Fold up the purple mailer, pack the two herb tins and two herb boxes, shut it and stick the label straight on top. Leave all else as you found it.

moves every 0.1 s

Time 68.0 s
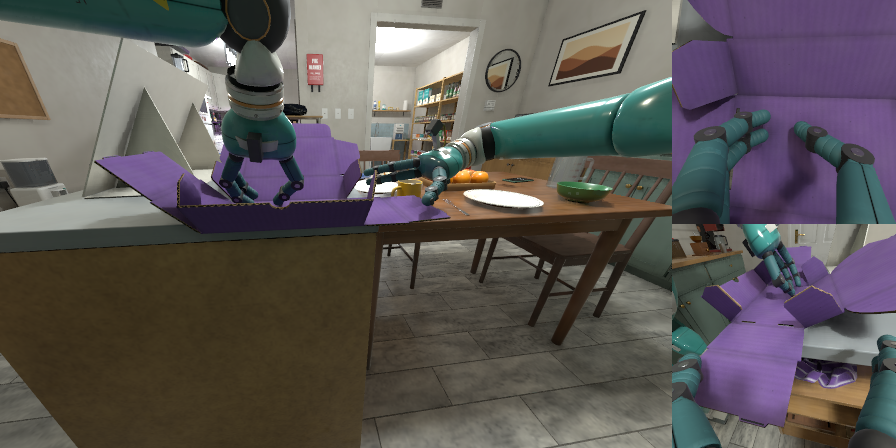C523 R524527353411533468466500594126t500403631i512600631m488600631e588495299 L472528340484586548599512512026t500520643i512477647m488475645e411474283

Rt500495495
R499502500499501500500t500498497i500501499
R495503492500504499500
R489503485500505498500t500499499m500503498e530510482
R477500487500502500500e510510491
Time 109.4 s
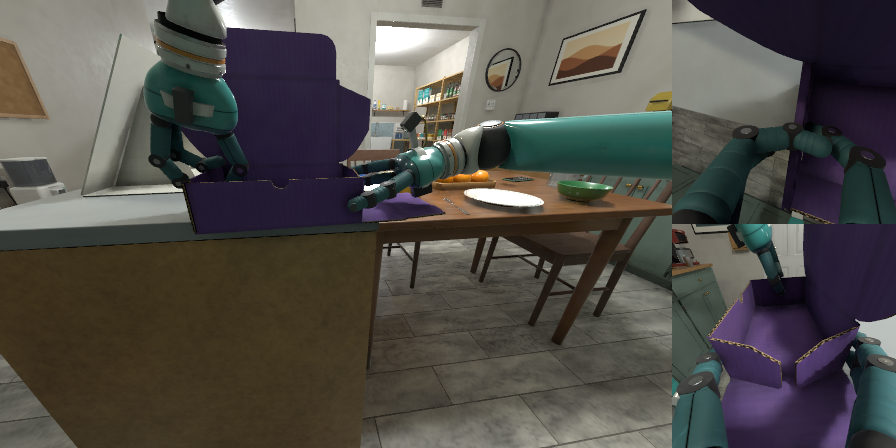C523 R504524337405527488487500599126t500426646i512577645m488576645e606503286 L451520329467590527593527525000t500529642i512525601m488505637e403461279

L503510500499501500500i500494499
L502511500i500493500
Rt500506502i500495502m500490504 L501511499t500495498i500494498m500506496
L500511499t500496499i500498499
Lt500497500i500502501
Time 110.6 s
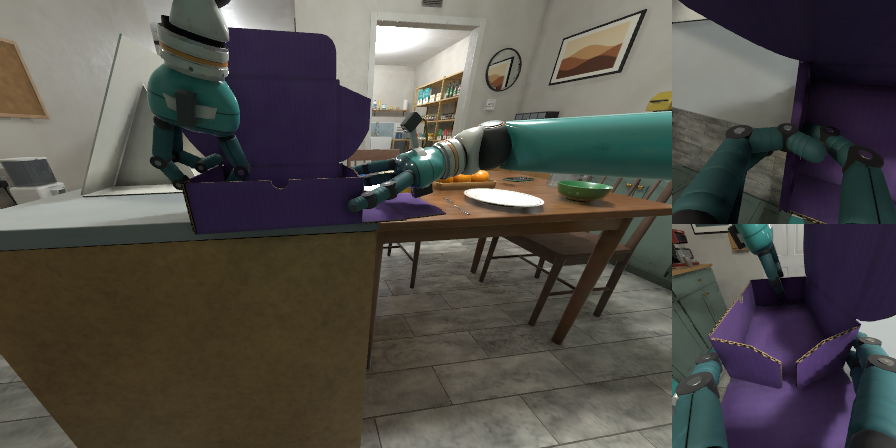C523 R504524337405527488488500599126t500426646i512578645m488577645e606503285 L451521329467591526593527524000t500527641i512519596m488503637e404461279

L501502499499499503500
Rt500501501i500498501m500494502 L501503499499500503500i500505501
Rm500495502 L501506500499500502500i500507500
Rm500496502 L501510500499499502500i500509498
Ri500497501m500495502 L501513500i500509498
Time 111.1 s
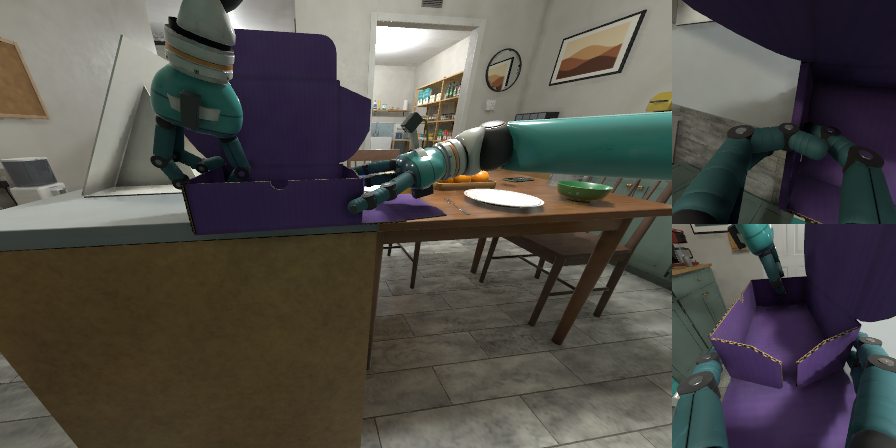C523 R504524337404527489488500599126t500426646i512579644m488578645e607503285 L451521329463589526592531526000t500528642i512521599m488503637e406461280

Rt500504501i500494502m500492503 L502515500i500508496
Rt500505502i500492503m500490504 L502516500i500508494
Rt500506502i500491503m500489504
Rt500507502m500487504
Rt500508503i500490504m500486505
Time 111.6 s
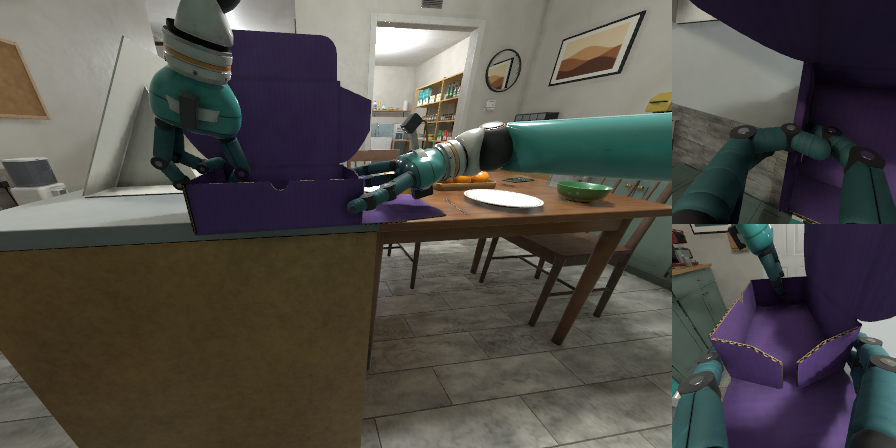C523 R504524337404527489488500599126t500427646i512578644m488577645e607503285 L451521329464589527592529526000t500529642i512523599m488504637e405462280

Rt500512503i500488504m500484505 L503515500
Rt500511503m500485505 L503511500
Rt500510503i500489504 L503507500
Rt500508503i500490504m500486505 L504503500
Ri500491504 L504501501
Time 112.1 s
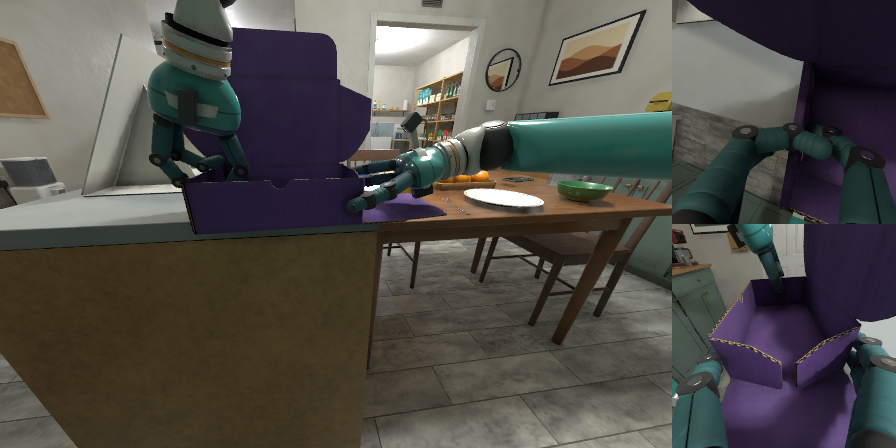C523 R504524337404527489488500599126t500427646i512577644m488576645e607503285 L451520329464590526592530526000t500530642i512524599m488504637e405461280

Rt500508503m500487505 L505501501i500496497
Ri500492503m500488504 L505502501i500493499
Rt500508503i500493503m500489504 L503505501t500496499i500491502m500507495
Rt500507502m500491503 L502508500i500491503
Rt500506502i500494502 L501511500t500499500i500493506
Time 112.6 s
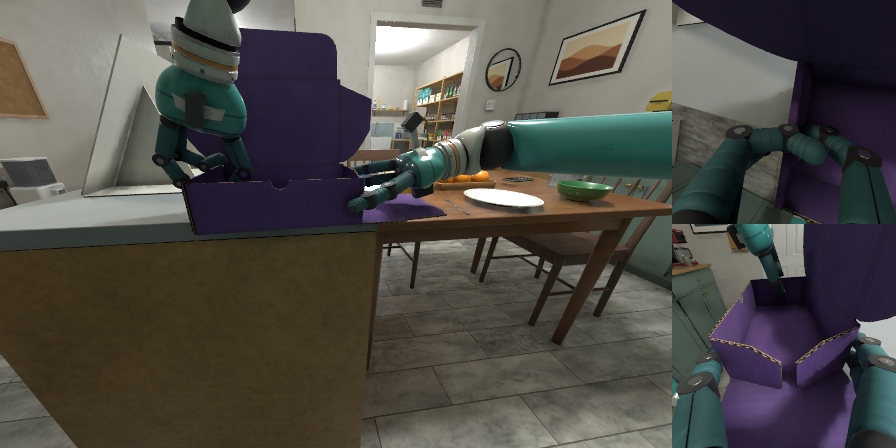C523 R504524337404527489488500599126t500427646i512577645m488576645e607503285 L452521329462589525591532525000t500526642i512518594m488501638e407461281

Ri500494502 L501513500i500496508
Rt500504502 L501512500
Rt500505502m500490504
Rt500507502i500493503m500488504 Li500508499
Rt500510503i500492504m500487505
Ri500491504m500486505 Li500508499
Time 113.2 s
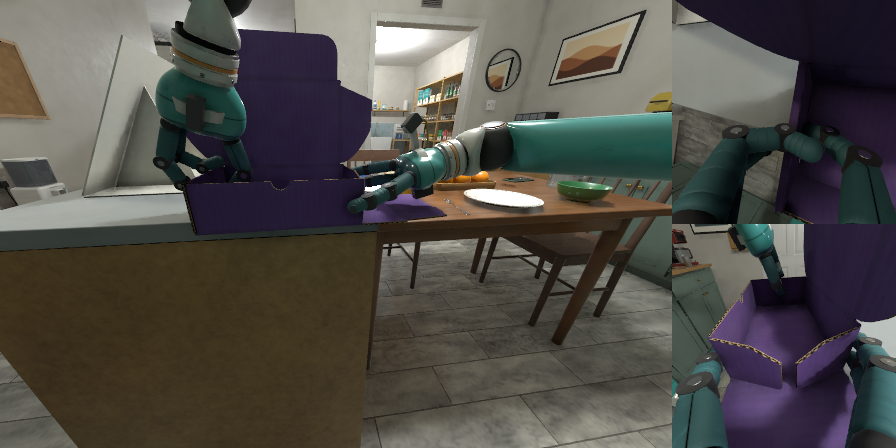C523 R504524337404527489488500599126t500427646i512577644m488576645e607503285 L451521329462589526591531526000t500527642i512518597m488502637e407462281

Rt500508503m500487505 L502509500499501499500i500508498
Rt500505502i500494502m500489504 L503505500499502498500i500508498
Rt500504502i500495502m500491504 L504501501499502497500i500509498
Rt500503501i500497501m500492503 L504498501500502496500
L504499501500502497500i500499498
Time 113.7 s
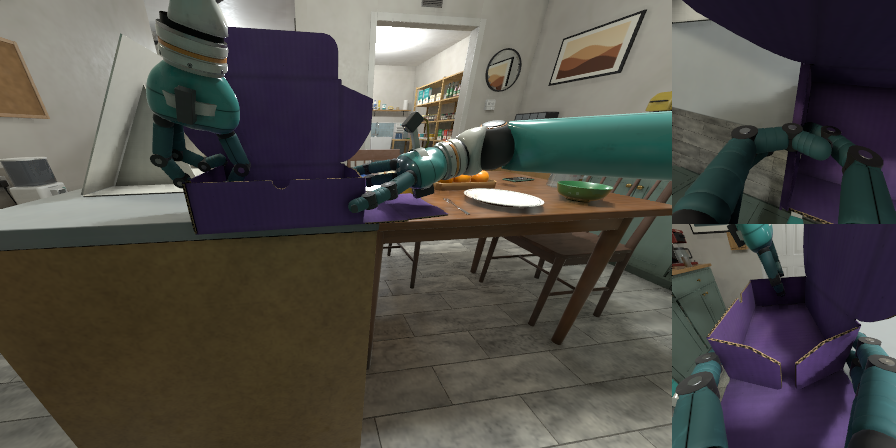C523 R504524337404527489488500599126t500426646i512577645m488576646e607503285 L452520329469591527594525524000t500529643i512525598m488503637e403461279

L504500501500501498500i500495497
Li500491502
L502500500500500499500t500499500i500493502m500509494
Li500499502
Li500503501
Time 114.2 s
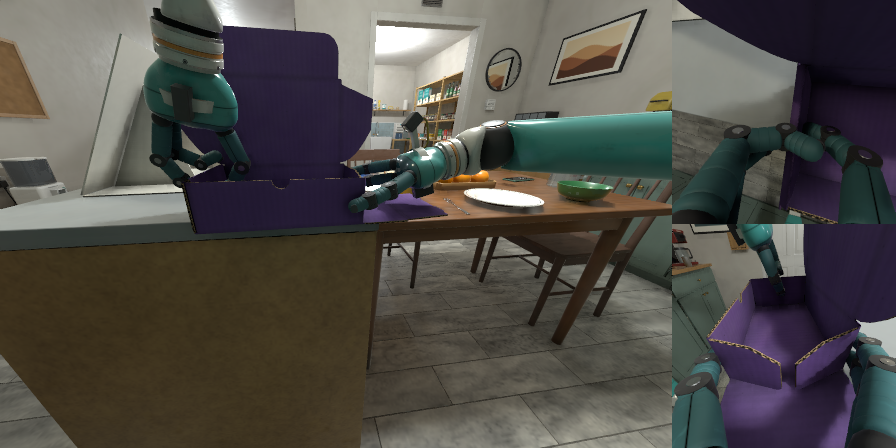C523 R504524337404527489488500599126t500426645i512577644m488576645e607503285 L452520329471592527595523523002t500528643i512518597m488501638e402461278

hold
L502503501
L502506500500500501500
L502508500
L502509500499500501500i500501499
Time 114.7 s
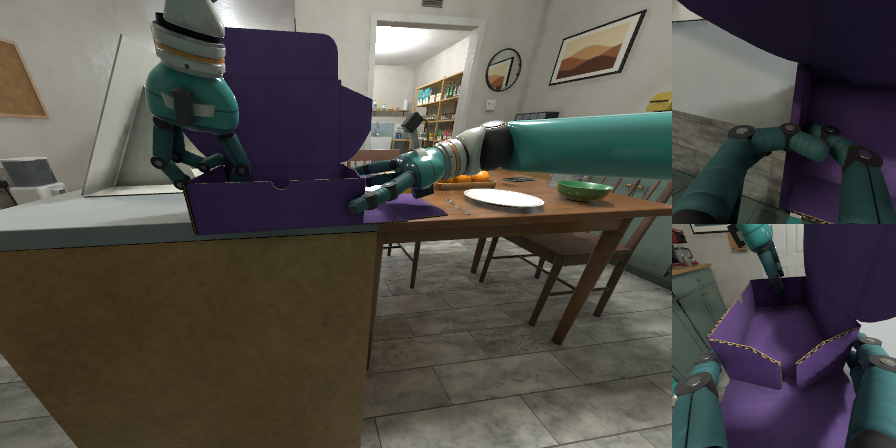C523 R504524337404527489488500599126t500426645i512577644m488576645e607503285 L452521329470591528594524523000t500528642i512521597m488502637e403462279

L502509500498499502500i500502500
L502508500498499503500
Ri500496502 L503508500499499503500i500503503
L503508500499499503500i500504504
L502508500498499504500
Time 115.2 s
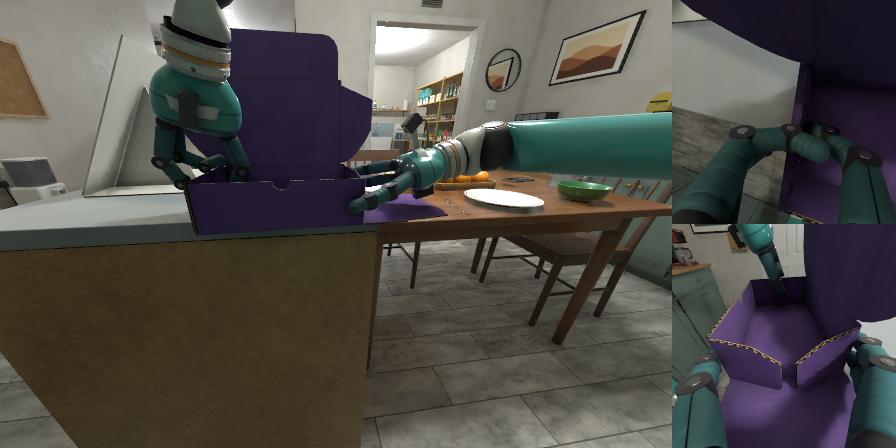C523 R504524337404527489488500599126t500426645i512578644m488577645e607503285 L452521329466590527593527525000t500528643i512522597m488503636e404462280

L503508500498499504500
L503508500498499504500
Rm500493503 L503509500498500505500
Rt500503502i500496502 L502509500498499505500
Rt500503501 L503509500498499504500
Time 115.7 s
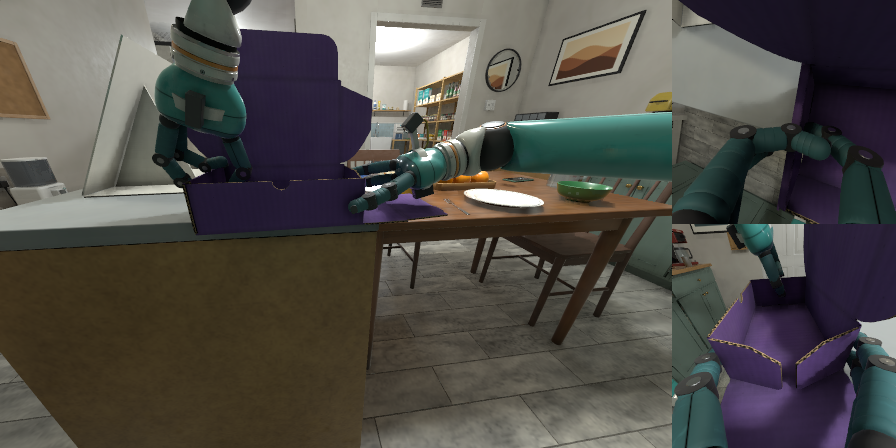C523 R504524337404527489488500599126t500426646i512578644m488577645e607503285 L451521329460588526591533527000t500530643i512523599m488503636e407461281

Rt500502501i500497501m500493502 L502509500498499504500i500498498
Rt500503501i500496502m500492503 L502509500i500498496
Rm500493503 Li500498495
Rt500504502i500495502m500491504
Rt500505502i500494502m500490504 Li500503500
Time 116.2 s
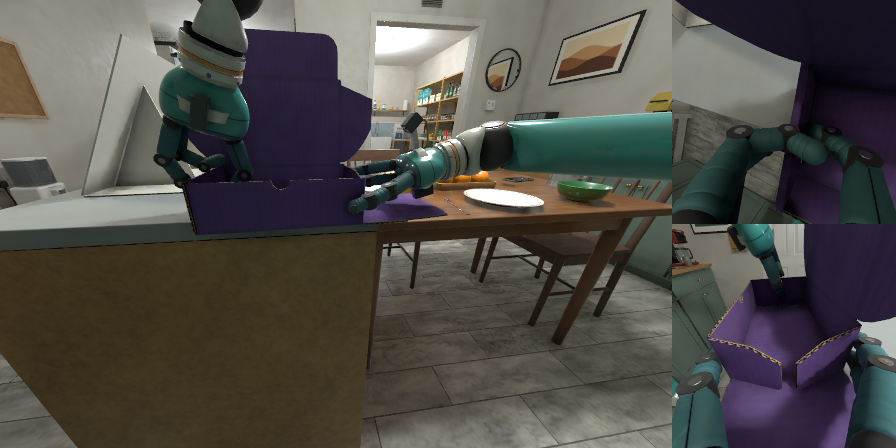C523 R504524337404527489488500599126t500426646i512578645m488577645e607503285 L451521329458587525589535527001t500529642i512519595m488503636e409461282

Rt500513504i500489504m500484505 L502504500499501500500i500506502
Rt500523506i500482506m500477507 L502499500499502498500
Rt500528506i500478507m500473507 L502497500
Li500500499
Ri500479506 L502499500500500500500i500498499
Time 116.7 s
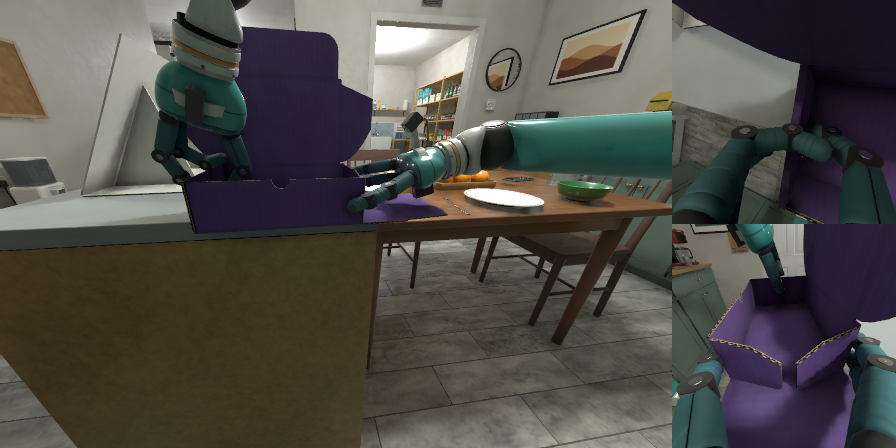C523 R504524336404527489488500599126t500428646i512576645m488576646e607503285 L451520329460588525591534525000t500530643i512523597m488503637e407461281

Rt500525505i500480506 L502500500i500496499
Rt500524505m500474507
Ri500481506m500475507 Li500497501
Rt500523505 Li500500501
Rt500522505i500482505m500476506
Rt500521505i500483505m500477506
Rt500520505i500484505 L502501500500499501500e504496501
